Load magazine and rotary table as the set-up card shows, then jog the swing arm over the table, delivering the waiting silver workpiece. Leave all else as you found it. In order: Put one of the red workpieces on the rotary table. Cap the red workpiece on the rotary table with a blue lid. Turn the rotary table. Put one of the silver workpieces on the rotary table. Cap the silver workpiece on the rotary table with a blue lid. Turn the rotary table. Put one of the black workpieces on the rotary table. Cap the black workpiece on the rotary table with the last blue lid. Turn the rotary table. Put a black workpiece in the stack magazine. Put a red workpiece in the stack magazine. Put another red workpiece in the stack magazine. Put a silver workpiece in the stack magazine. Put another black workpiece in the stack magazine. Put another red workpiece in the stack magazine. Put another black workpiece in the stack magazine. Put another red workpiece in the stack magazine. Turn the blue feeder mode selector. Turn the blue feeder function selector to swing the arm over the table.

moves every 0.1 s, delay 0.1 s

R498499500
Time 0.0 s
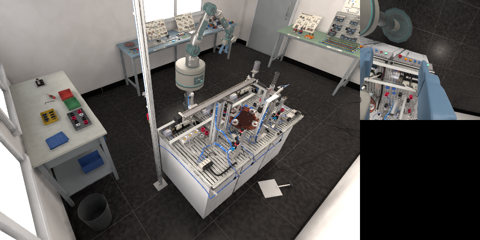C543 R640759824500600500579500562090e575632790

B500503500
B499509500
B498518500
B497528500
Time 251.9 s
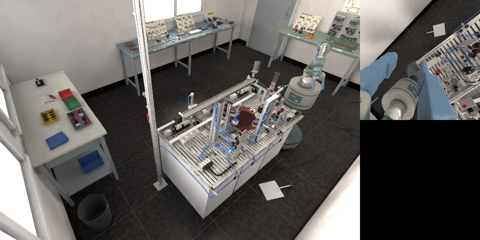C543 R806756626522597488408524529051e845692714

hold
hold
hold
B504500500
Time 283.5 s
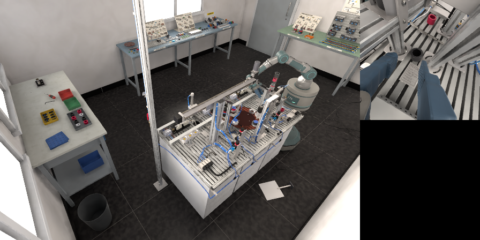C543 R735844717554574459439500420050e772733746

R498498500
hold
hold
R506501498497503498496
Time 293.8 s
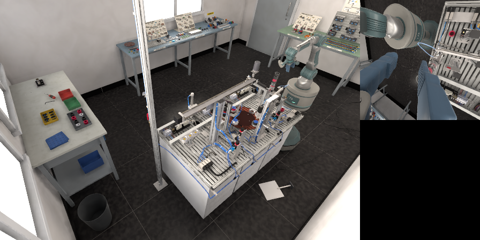C543 R777753701525589539425543450050e838683730

R513523483512476517500
R513531480507474516500
R513538478504472515500
R513545478500471513500
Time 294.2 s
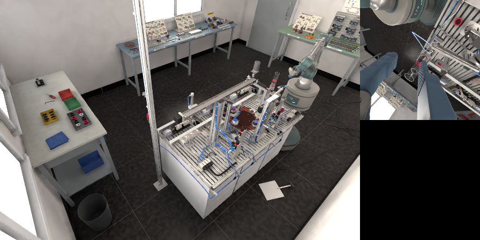C543 R782767692485583553439534428050e848681729

R513551477497471511500
R513556478495471508500
R512559480494471504500
R511559483493473501500
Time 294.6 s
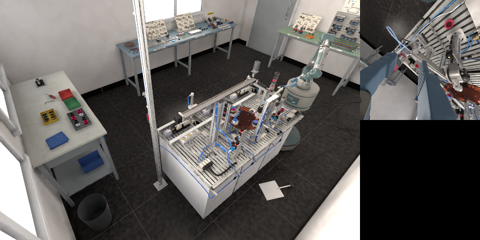C543 R788791682454581535473525407050e852681727

R510557485493476499500
R508554487494478497500
R507551489495480495500
R507548491496482494500
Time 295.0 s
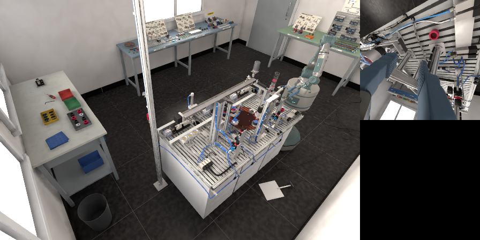C543 R792815675448585512507518402050e849683719

R507546492496483494500
R507544492496484494500
R506541493497485493500
R505533495498488494500
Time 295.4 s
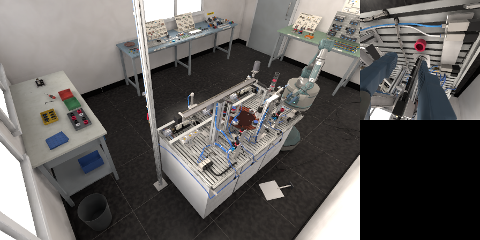C543 R795837671456590495535512407050e841689707

R503524497498492496500
R501512499499496498500
R500503501
hold
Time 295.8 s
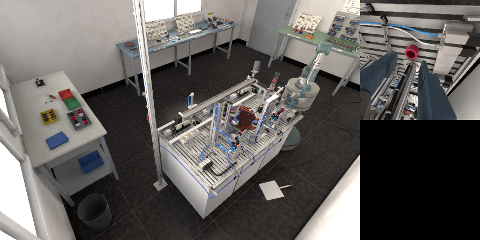C543 R796842670459591492540510409050e837692703

hold
hold
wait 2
R499499502
hold
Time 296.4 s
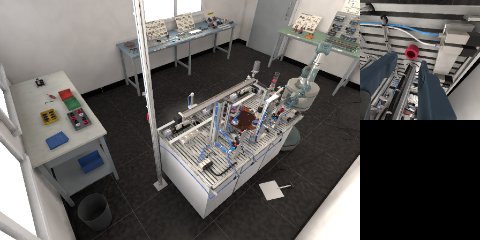C543 R796842670459591492540510409050e837692703

hold
hold
R496510501
R491520501
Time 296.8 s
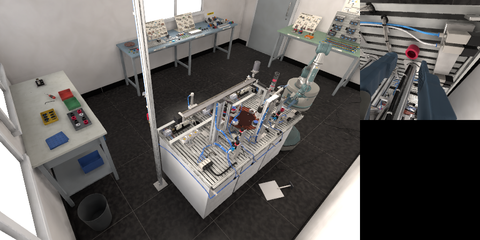C543 R796842671459591492540510409050e836694701

R489523501
R491520501499500500500
R493516500
R494512500
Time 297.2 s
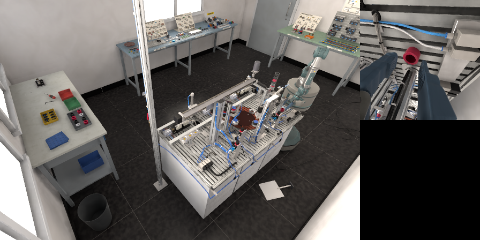C543 R791852671459591492540510409050e828701694

R496509501
R497507501
R497505501
R497504502
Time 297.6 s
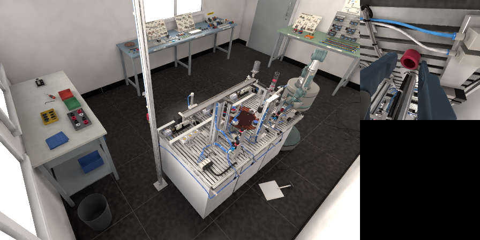C543 R789856670459591492540510409050e825704691

R498502502
hold
hold
R501499501500500500478
hold
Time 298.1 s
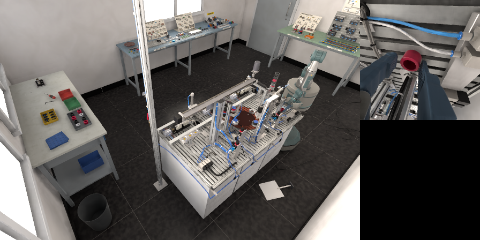C543 R788857671459591492540510409050e824705691

hold
hold
hold
hold
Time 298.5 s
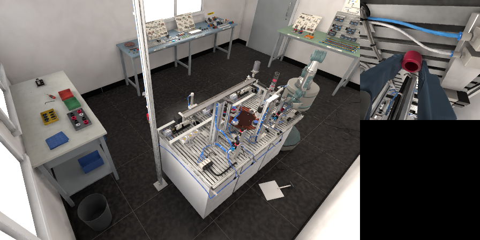C543 R788858671459591492540510409037e824705691

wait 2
R501489501
R503478501
R508469503
R511462505500500501500
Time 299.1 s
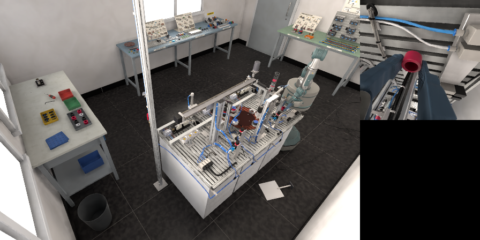C543 R790850671459591491540509409037e829698697

R508451507500501502500
R502440507500503503500
R497434508500504504500
R494432509500504504500
